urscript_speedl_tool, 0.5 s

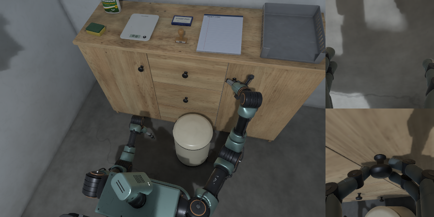R 280 888 708, -5 54 84, 86 46 -24, 25, tips 0 -21 145, 12 21 146, -12 20 146. L -293 1434 690, 0 100 0, 96 0 -26, 126, tips 0 75 145, 12 -74 147, -12 -74 147. Camera 1568, -9 84 54, 99 10 0

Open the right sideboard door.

speedl(in_tool([-0.029, 0.006, -0.043, 0.09, -0.06, -0.07]), a=5) # right
rq_move(235) # right
set_thumb([0.000, 0.000, 0.000]) # right
set_index([0.000, 0.000, 0.000]) # right
set_middle([0.000, 0.000, 0.000]) # right
speedl(in_tool([0.001, 0.000, 0.000, 0.00, 0.00, 0.00]), a=5) # left
rq_move(0) # left
set_thumb([0.000, 0.000, 0.000]) # left
set_index([0.000, 0.000, 0.000]) # left
set_middle([0.000, 0.000, 0.000]) # left
